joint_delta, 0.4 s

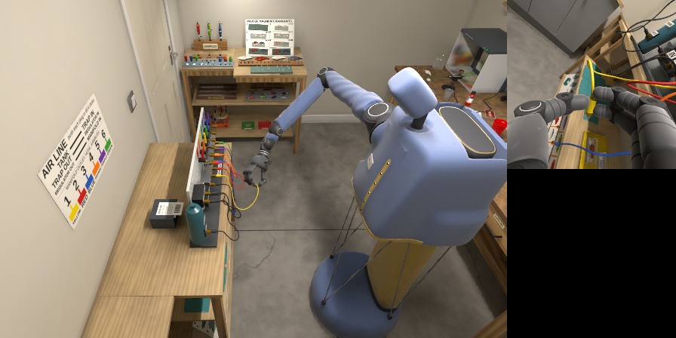R joints 63 78 -97 114 -10 21 95, 645 -295 789, 34 83 -45, 73 7 68, 4, tips 0 -14 158, 15 11 159, -15 13 160. Torso joints 650. Base. Camera 657 935 2076, -1 -73 -69, -100 1 0

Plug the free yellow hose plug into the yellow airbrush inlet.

R674491530516192528347496t500516490i500487493m500484491 B500500500
